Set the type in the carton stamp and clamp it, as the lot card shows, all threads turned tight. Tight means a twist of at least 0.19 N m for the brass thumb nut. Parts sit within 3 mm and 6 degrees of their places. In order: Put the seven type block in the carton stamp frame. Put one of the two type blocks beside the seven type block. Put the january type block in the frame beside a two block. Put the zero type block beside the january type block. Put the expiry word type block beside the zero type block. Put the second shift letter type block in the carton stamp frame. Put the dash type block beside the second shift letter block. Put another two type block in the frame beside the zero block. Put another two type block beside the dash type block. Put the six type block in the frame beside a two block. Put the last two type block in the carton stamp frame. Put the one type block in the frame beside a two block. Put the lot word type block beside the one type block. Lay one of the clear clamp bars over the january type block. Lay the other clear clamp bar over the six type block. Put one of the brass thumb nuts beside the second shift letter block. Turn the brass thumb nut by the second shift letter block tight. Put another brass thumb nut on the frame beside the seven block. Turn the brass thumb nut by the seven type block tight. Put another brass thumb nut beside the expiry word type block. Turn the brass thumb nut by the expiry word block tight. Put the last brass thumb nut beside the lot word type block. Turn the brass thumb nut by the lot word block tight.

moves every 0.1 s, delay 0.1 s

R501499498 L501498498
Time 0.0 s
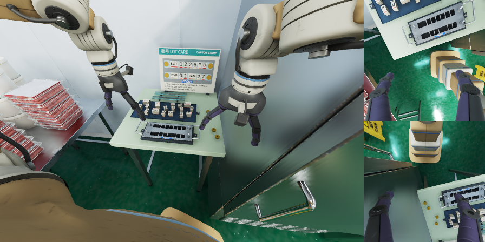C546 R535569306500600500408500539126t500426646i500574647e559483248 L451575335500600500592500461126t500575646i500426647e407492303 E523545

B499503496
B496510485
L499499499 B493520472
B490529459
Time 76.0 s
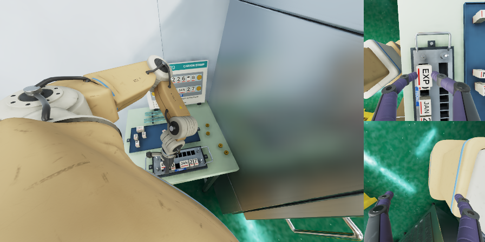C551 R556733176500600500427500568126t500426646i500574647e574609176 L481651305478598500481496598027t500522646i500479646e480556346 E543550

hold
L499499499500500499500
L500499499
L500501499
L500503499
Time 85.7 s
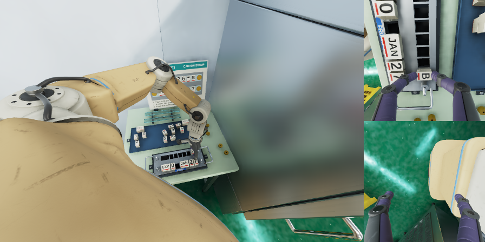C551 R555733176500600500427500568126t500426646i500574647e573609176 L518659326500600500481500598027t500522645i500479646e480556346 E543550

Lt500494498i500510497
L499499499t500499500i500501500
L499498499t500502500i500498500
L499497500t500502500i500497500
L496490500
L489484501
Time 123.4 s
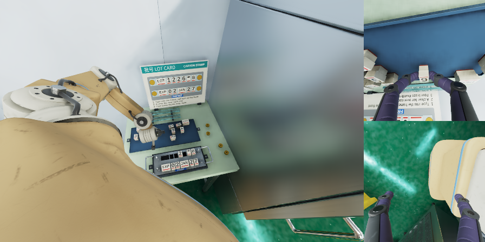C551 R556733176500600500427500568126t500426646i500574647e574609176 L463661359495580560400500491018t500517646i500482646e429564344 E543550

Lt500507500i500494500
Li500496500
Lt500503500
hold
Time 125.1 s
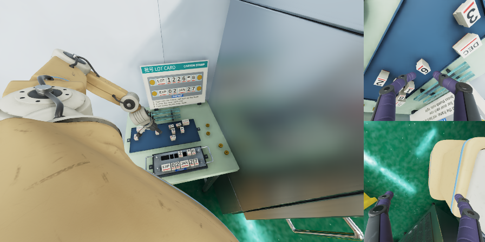C551 R556733176500600500427500568126t500426646i500574647e575609176 L463654361511594532425486565035t500526646i500475646e415549341 E543550

L500499503484542514500e526496515
L501499502487533511500
L501499501492523507500
L500499499496513504500
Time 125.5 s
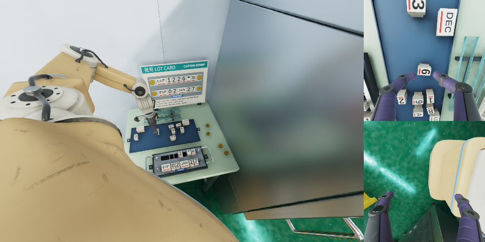C551 R556733176500600500427500568126t500426646i500574647e574609176 L463655361503600504480496598035t500526646i500475646e423547346 E543550

L499499499
hold
L500500499
hold
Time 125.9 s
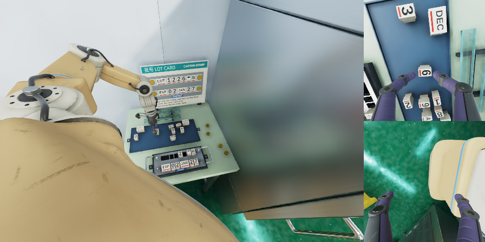C551 R556733176500600500427500568126t500426646i500574647e574609176 L462655361500600500492500600035t500526646i500475646e425547347 E543550

hold
hold
L500501499500499500500
L501504500
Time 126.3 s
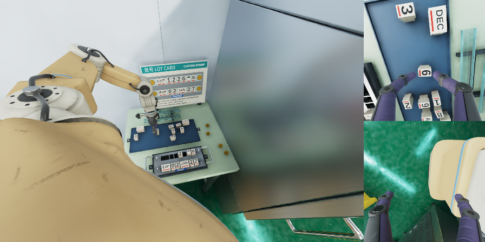C551 R556733176500600500427500568126t500426646i500574647e574609176 L462656362500600500491500600035t500526646i500475646e426548347 E543550

L501507500
L500508500t500495500i500504500
L500505499
L500502499t500498500i500501500
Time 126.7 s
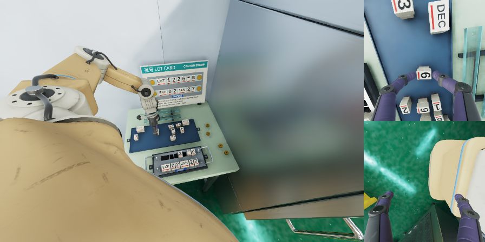C551 R556733176500600500427500568126t500426646i500574647e574609176 L463659362500600500491500600031t500524646i500476646e427549348 E543550

Lt500497499i500505499
L500497498t500492497i500513496
L503486496500499500500t500488495i500520493
L508476492t500488496i500518494
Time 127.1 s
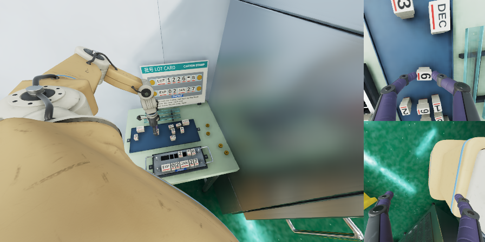C551 R556733176500600500427500568126t500426646i500574647e574609176 L463659362500600500490500600028t500522646i500478646e428550348 E543550

L518479482500499501500t500487496i500519494
L528485474500498501500t500488496
L535490469500498500500e526498509
L539493465500498500500
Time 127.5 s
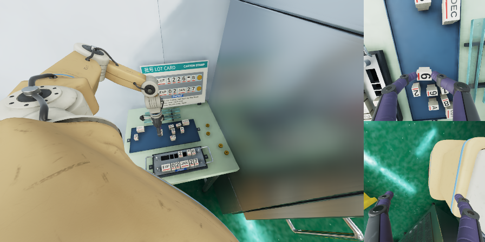C551 R556733176500600500427500568126t500426646i500574647e574609176 L474651352500600501487499599027t500522645i500479646e432547350 E543550

L541495463499497500500
L540495463499497500500
L540494463
L539495465500498500500
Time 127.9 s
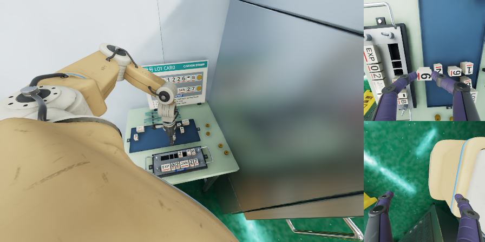C551 R556733176500600500427500568126t500426646i500574647e574609176 L490649338500600500484500599027t500522645i500479646e445549352 E543550

L536498466499497500500
L531501471
L521508481500499500500e529508494
L510514490e517509495
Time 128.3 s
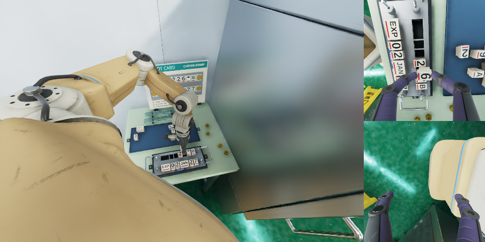C551 R555733176500600500427500568126t500426646i500574647e573609176 L504650325500600500481500598027t500522645i500479646e465552351 E543550

L503510496500499499500
L500504499
hold
hold
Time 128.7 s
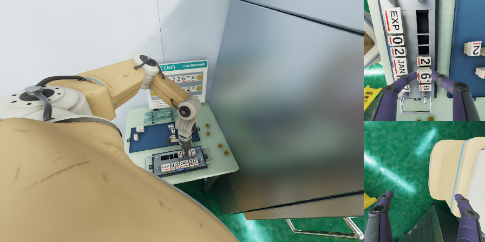C551 R556732176500600500427500568126t500426646i500574647e574609175 L506653324500600500480500598027t500522645i500479646e469555350 E543550

hold
hold
L499499499
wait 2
L499499500
L498500500
L498500499500500501500
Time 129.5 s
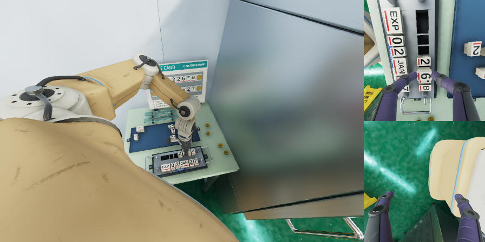C551 R555732176500600500427500568126t500426646i500574647e574609176 L506654324500600500480500598027t500522645i500479646e469555350 E543550

L499501499
L500503499
L499504500
L499504500
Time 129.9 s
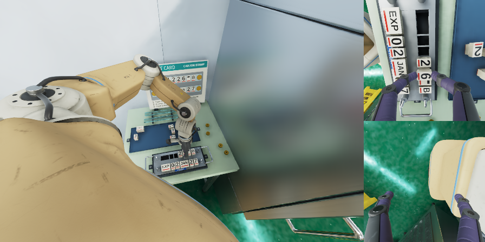C551 R555732176500600500427500568126t500426646i500574647e574609176 L506655324499600500480500598027t500522645i500479646e469556349 E543550

L499504499
L499504499
L500503500
L500503500
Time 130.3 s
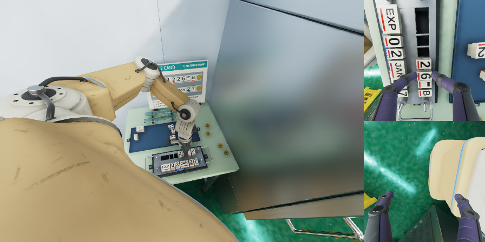C551 R555732176500600500427500568126t500426646i500574647e574609176 L506658324499600500480500598027t500522645i500479646e470558349 E543550

L499504499
L499504499
hold
hold
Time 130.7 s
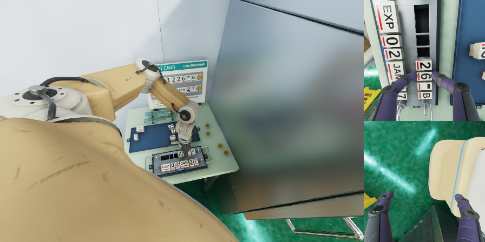C551 R556733176500600500427500568126t500426646i500574647e574609176 L506659324499600500480500598026t500522645i500479646e470559349 E543550

Lt500491497i500514495
L499499500t500497499i500505498
Lt500501500i500499500
L499497500500501500500t500503500i500497500
L497488503500507500500
L493479508500515500500i500499500
L487484518500530500500
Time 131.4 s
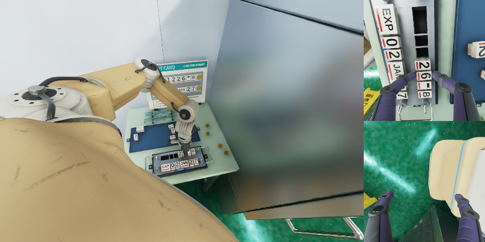C551 R555732176500600500427500568126t500426646i500574647e574609176 L505657325499600500485500599033t500524645i500475646e469557349 E543550

L482494526500544500500i500499500e479484507
L479499530500549500500t500501500e478487505
L478500531500551500500e477488504
L478501530500552500500e478489503
